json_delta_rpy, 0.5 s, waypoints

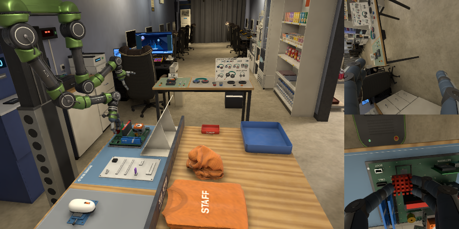R 318 125 903, 3 7 -100, -1 100 7, 29, tips 0 -21 143, 12 25 146, -12 24 146. L 265 636 1122, 32 71 -62, -25 -57 -78, 126, tips 0 75 145, 12 -74 147, -12 -74 147. Base. Camera 987 -1220 1624, -18 90 -39, 98 17 -5

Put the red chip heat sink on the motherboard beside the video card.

{"right": {"position": {"x": -4.0, "y": 10.9, "z": -33.3}, "rotation": {"roll": -3.1, "pitch": 2.0, "yaw": -0.3}, "grip": 0.11, "thumb": {"thumb_x": 0.0, "thumb_y": 37.5, "thumb_z": -21.5}, "index": {"index_x": 0.0, "index_y": -36.9, "index_z": -18.0}, "middle": {"middle_x": 0.0, "middle_y": -37.9, "middle_z": -19.0}}, "left": {"position": {"x": 0.1, "y": -0.4, "z": 0.2}, "rotation": {"roll": -0.4, "pitch": 0.1, "yaw": -0.3}}, "base": {"forward": -0.8, "left": 0.8, "turn_left": 0.0}}
